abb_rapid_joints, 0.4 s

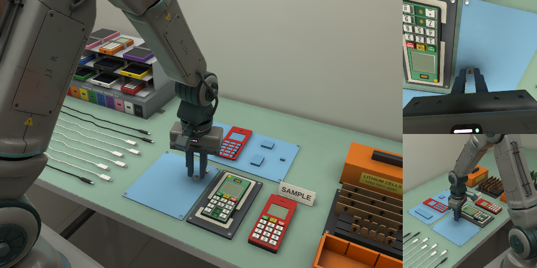R joints 12 27 6 121 -5 32 -25, 480 -49 30, 0 0 -100, -38 92 0, 17. Torso joints 481. Base. Camera -50 -434 588, 67 47 -57, 58 -82 0
MoveAbsJ [11.9,27.5,6.1,121.0,-5.0,31.9,-24.7], vmax, fine, tool0;
g_MoveTo 17.5;
Set_torso [480.9];
Set_base [0.0,0.0,0.0];

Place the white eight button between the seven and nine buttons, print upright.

MoveAbsJ [11.7,28.3,5.8,121.1,-5.0,31.0,-24.1], vmax, fine, tool0;
Set_base [-0.1,0.0,0.0];
